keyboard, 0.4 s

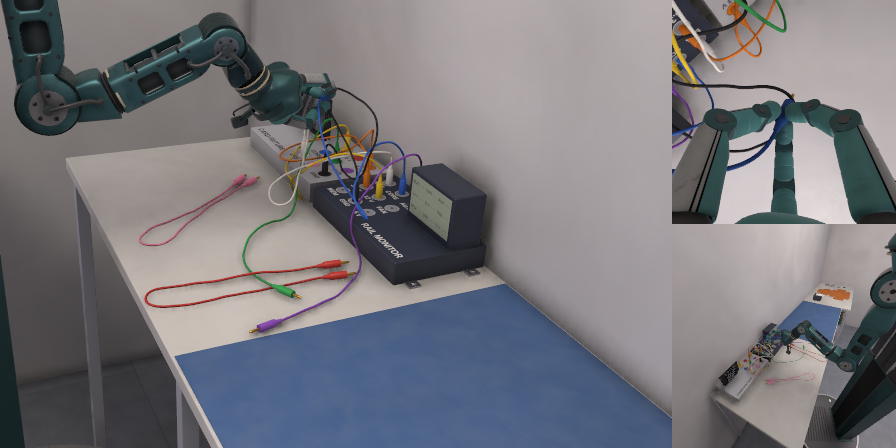R 7 470 1406, 66 26 70, -4 -92 38, 7, tips 0 -12 152, 9 5 150, -10 6 153. Base. Camera 677, 3 45 89, 100 -6 0

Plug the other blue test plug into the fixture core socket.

> a3 f5 w56 k25 q23 l17 x7
